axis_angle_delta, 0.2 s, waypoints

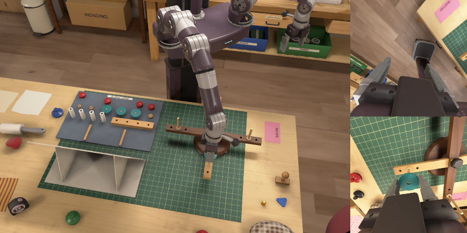R 576 -240 166, -1 0 -100, -81 58 0, 53. L 285 345 313, 0 0 -100, 0 -100 0, 94. Base. Camera 1168 -665 1311, -57 25 -78, 42 91 -1

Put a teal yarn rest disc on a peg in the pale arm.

right position: 0.0 -0.1 1.4; rotation: 0.40 0.91 0.00 0.1; gripper: 4.6
left position: 0.0 0.0 0.0
base: 0.0 0.0 0.0
